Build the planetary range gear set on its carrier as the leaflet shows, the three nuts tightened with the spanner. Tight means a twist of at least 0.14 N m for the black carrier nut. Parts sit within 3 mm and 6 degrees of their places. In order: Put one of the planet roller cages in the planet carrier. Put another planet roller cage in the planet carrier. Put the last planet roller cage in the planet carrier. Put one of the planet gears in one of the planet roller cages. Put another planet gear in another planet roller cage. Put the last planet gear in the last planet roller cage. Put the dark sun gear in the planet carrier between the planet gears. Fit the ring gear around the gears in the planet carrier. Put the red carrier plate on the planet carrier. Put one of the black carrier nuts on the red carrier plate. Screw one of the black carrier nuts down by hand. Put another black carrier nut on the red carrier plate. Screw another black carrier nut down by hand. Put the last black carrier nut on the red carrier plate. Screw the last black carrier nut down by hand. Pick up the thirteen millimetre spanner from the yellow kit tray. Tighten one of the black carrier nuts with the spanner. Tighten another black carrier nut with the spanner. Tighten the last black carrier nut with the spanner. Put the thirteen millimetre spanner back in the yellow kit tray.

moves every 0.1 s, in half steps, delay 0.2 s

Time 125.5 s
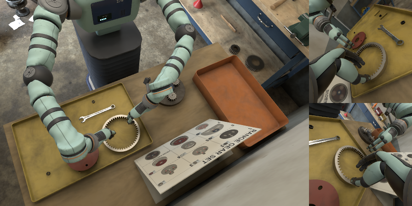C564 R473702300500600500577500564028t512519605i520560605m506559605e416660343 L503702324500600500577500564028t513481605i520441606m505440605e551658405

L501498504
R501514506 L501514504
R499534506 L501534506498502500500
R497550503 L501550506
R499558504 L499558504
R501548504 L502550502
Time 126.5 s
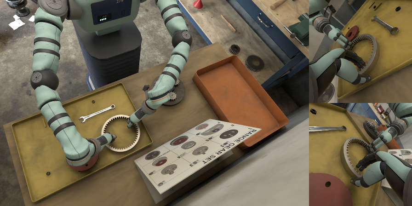C564 R473718300500600500577499564028t513519605i520560605m506559605e418668344 L503718325500600500578500563028t513481605i520441606m505440605e549667406

hold
Rt500502500i500498500m500498500 Lt500498500i500503500m500501500
Rt500505500i500494500m500495500 Lt500495500i500506500m500505500
Rt500505500 Lt500495500i500506500
Rt500505500i500494500m500495500 Lt500495500i500506500m500505500
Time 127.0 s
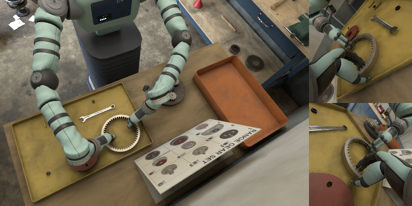C564 R473718300500600500577500564026t513520605i520558605m506558605e418668344 L504718325500600500578500563026t513480605i520442606m505441605e549667406

Rt500505500i500494500m500495500 Lt500496500i500501499m500505500
Rt500505500i500494500m500495500 Lt500496500m500501500
Rt500505500i500499500m500497500 Lt500496500m500499500
Rt500503499i499497499 Lt500495500
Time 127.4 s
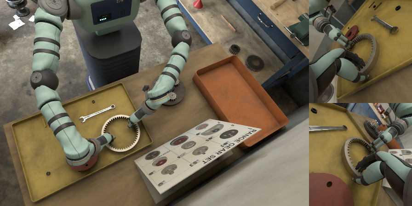C564 R473718300500600500577499564013t513526605i520552606m506552605e418668344 L503717325500600500578500563016t513474605i520446606m506446606e549667406

Rt501512496i499492497m499494497 Lt500495500i500501500
Rt502520492i498488496m499490495 Lt500495500i500501500
Rt503523490i497486495m499488494 Lt500497499m500503499
Ri497487495 Lt501489495i499506498m500507497
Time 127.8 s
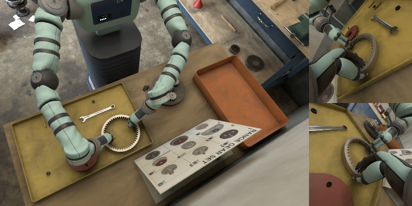C564 R473718300500600500577500564010t513528604i521550606m505551605e418668344 L504718325500600500578500563013t513470605i520445605m506444606e549667406

Rt502523490i497486495 L499498504t502481491i498511496m499511495
Lt502478489i498512496m499512495
R501494504 L499494504
R501480504 L499478504m500510496
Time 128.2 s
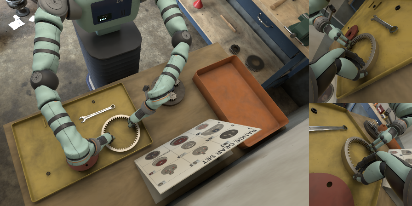C564 R473718300500600500577500564008t513529604i520550606m505551605e418668344 L503718325500600500578500563009t513468604i520446605m505447604e549667406

R501458504 L499458504
R501430506 L501430504e505460495
R502406511498502500500 L502406511e509450496
R516410530498504500500 L519410525500504500500e525458508
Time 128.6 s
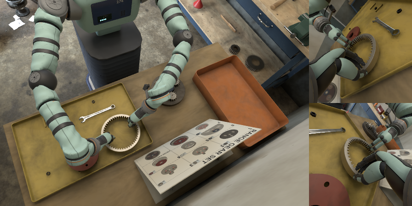C564 R473710299500600500577500564008t512529604i520549606m505551605e416664343 L504710324500600500578500563009t513468604i520446605m505447605e551662406

R534430551500508500500 L540430542500508500500e543472520
R549458566502512500500 L557460554502510500500e556490533
R557482576500512500500 L568482561502512502500e562502543
R560494579500512500500 L572494563502514502500e560506544
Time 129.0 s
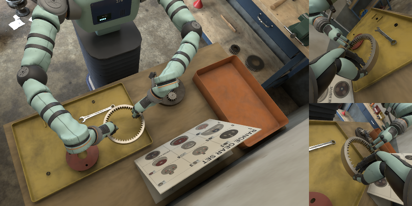C564 R480696308500600499581500559008t512528604i520548606m505551605e410659343 L511696332501600499581500559009t513468604i520446605m505447605e561656411

R560496581502514500500 L570496563502514500500
R558496581502514498500 L567496564500514500500
R558494581500514498500 L567496564500514500500
R558494581500514498500e521500499 L567496564502514500500
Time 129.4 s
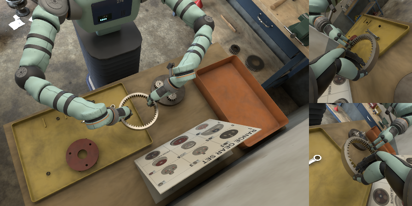C564 R493697325499600500586501550008t511528604i520548606m505551605e409661343 L527696345500600499586501551009t513468604i520446605m505447605e575657423

R558494581500512498500e529496498 L567496564502514500500
R558494579500512500500t505524490i498489495 L568496563502514500500
R560494579500512500500 L568496563502514500500
R560496581500514498500 L568496563502514500500
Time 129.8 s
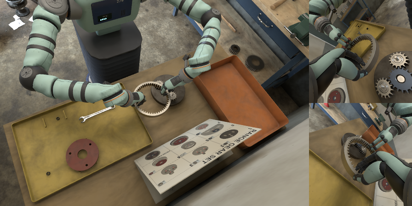C564 R506697342499600500591501541008t512528604i520548606m505550605e414661343 L542697359500600499591500541009t513468604i520446605m505447605e584658436

R558494581500514498500 L566496562502514500500
R553494575500512498500 L561496559500514500500
R548496568500512498500 L555498556500512498500
R534506549500508500500 L538508539502508498500
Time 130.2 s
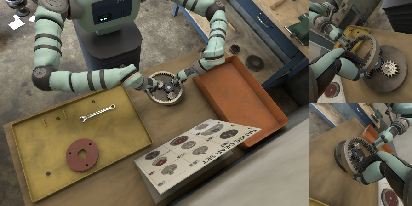C564 R519697360500600500595500532008t512528604i520548605m505550605e425660343 L556697372500600499595501532009t513468604i520446605m505447605e590658449

R515514524500504500500 L518516520502504500500
R503510507 L503512507
hold
L496494501
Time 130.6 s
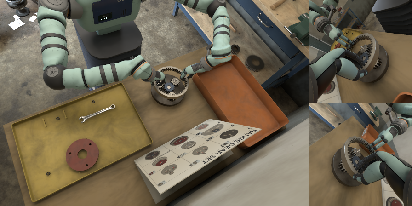C564 R525700366499600500596501528008t513529604i520549605m505550605e431661344 L562700377500600500596500528009t513468604i520446605m505447605e591659453

hold
R497494503
hold
R496494501 L496494501
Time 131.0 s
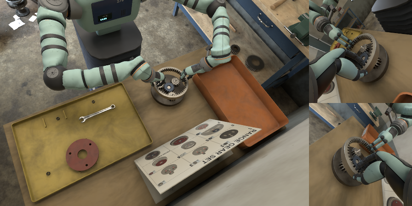C564 R525700366500600500596500528008t513529604i520549605m505550605e431661345 L562700377500600500596500528009t513468604i520446605m505447605e591659453

R492494500 L492492500
hold
R496494501
hold
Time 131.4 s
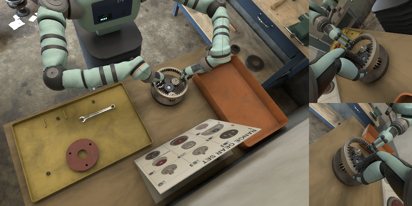C564 R524701366500600500596500528008t513529604i520549605m505550605e430661344 L562700377500600500596500528009t513468604i520446605m505447605e591659453

hold
R500508502 L500510502500502502500
R500522502500502502500 L500526500
R500524502 L500528500
R498520502 L498522502
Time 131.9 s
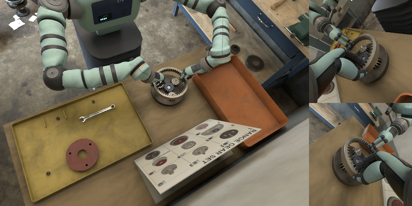C564 R524703366499600500596501528008t513529604i520549605m505550605e431663345 L562703377499600500596501527009t513468604i520446605m505447605e591661453

R495516503 L495516503t501479491i498512496m500509496
R495512503498500500500 L495510503
R498510502 L497508503e499504496
R498508502 L498508502e497506493
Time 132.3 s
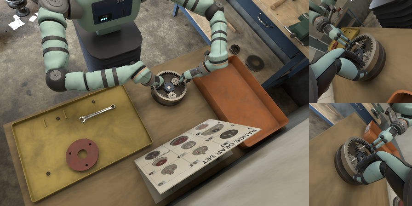C564 R525709366499600500596501527008t513529604i520549605m505550605e431666345 L562709377499600500596501527009t513468604i520446605m505447605e591664453

Le497504493
hold
hold
hold
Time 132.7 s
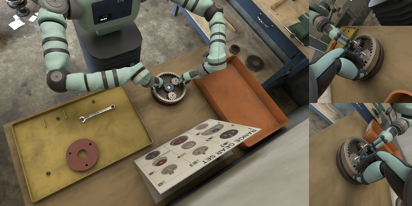C564 R525711366498600499596502528008t513529604i520549605m505550605e431667346 L562711377499600500596501527009t513468604i520446605m506447605e591665453

hold
hold
hold
hold
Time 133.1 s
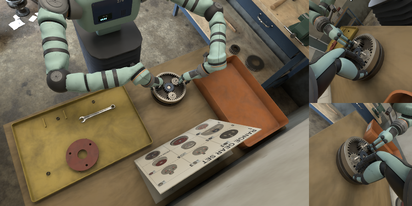C564 R525711366498600499596502528008t513529604i520549605m505550605e431667346 L562711377499600500596501527009t513468604i520446605m506447605e591665453

R496496501t501512496i499494498m500494498 L497496503t501489496i499506498m500505498
Rt500501500i500499500m500499500 Lt500499500i500501500m500501500
Rt500499500i500501500m500501500 Lt500501500i500499500m500499500
Rt500499500i500502500m500501499 Lt500501500i500498500m500499500
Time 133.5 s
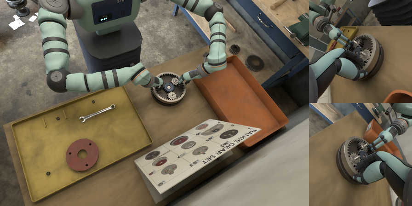C564 R525711366499600499596502527010t512528605i521549606m505551606e431667346 L562712377499600500596501527011t513469604i520446605m506446605e591665453

Rt500498500i500503500m500502500 L498496502t500502500i500498500m500498500
Rt500495500i500506500m500505500 Lt500506500i500497500m500497500
Rm500503500 Lt500506500i500498500m500499500
Ri499505500m500502500 Lt500505500m500501500
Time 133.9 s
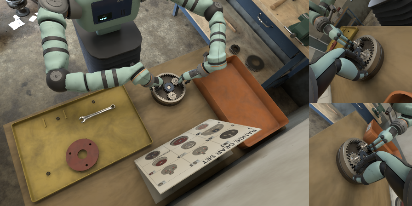C564 R524711366499600499596502527014t512526605i521552605m505554605e431667346 L562711377499600500596501527015t513471604i520444605m506444605e591665453

hold
Ri500505501
hold
Ri501505501 Li500498501
R498490502 L498488502
R500476502i501506501 L498476502i501497501
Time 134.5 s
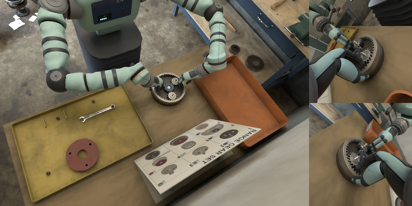C564 R524711366499600499596502527019t512523605i519554605m505555605e431667346 L562711377499600500596501527019t513476604i519444605m506445605e591665453

R500462502 L498462502i501499500
R497452503500500498500i500499500 L496448501i500502500
R495452503i500497500 L496448501500500498500i500503500m500499500
R496464501500500498500 L498462502t500501500
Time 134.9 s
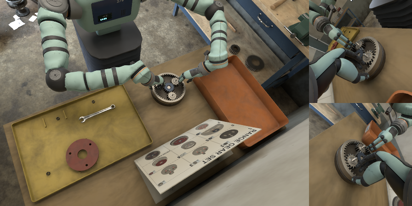C564 R525705366499600499596501527022t512523605i520559606m505555605e431663345 L562705377499600500596501527020t513476604i520442606m506445605e591661453

R498478500 L498476502
R498490502
R498494502
hold
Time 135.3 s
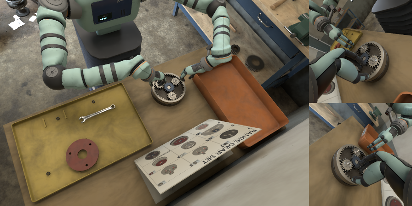C564 R524699366500600500596500527020t512523605i520556606m505555605e431660344 L562699377500600500596500527020t512477604i520444606m506444605e591658453

hold
R487486493500506500500t500495500i500505500m500506500 L498476502
R474476480500512498500t500489500i500511500m500511500 L499452504
R446480457500524498500t500485500i500515500m500515500 L511430517498490498500
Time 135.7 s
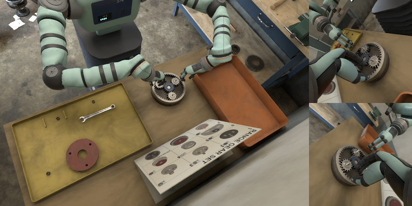C564 R524698365500600500597500526022t512522605i520557606m505557605e430659344 L562697377500600500596500527020t512477604i520445606m506444605e591657453

R420490435502536500500t500487500i500513500m500513500 L525420534498476498500
R410496426502542500500 L543442555500462500500
R407498423500544502500 L558472571500450500500e510458601
R407500423500544502500 L565492576502446500500
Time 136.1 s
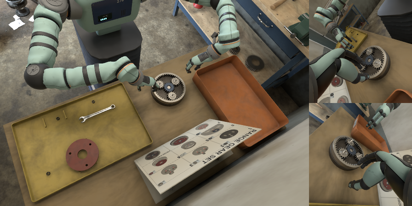C564 R509696352501600501600499501053t512507605i520573606m506573605e412656342 L568683384501600499590500544020t512477604i520445606m506444605e594649464

R407498422500544500500 L566498579502444502500
R407500420500546502500 L565498574500446502500
R407500422500546502500 L562496569500450500500
R407502422500544502500 L552496561500458500500
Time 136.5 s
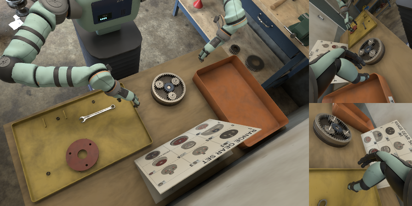C564 R488696335501600500594500467055t512505605i520574606m506574605e392652346 L583682401500600499564500577020t512477604i520445606m506444605e592638489

R407502422500544502500 L540496550500466500500
R407502422500544500500 L529498535502474500500
R407502422500544500500 L519498523502484498500
R409500422498544502500 L508498512500492498500
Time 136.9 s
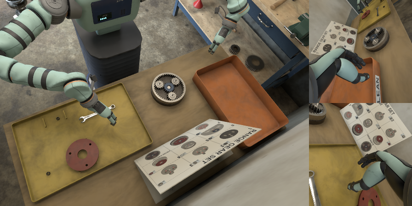C564 R468697317501600501578500437056t512505605i520574606m506574605e378648352 L593682411500600499541501591020t512477604i520445606m506444605e585629501

R414502427498542502500
R426504438500536502500
R441506452500530502500 L500496502
R463514471500518502500
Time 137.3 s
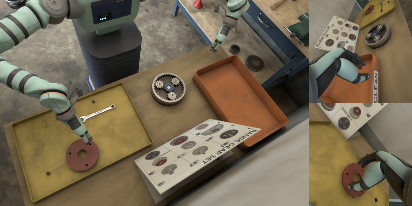C564 R450698301501600501555500416056t512505605i520574606m506574605e372646356 L594682413501600500537500593020t512477604i520445606m506444605e584627503

R484520488498508500500
R495514497498502500500
R500502502
hold
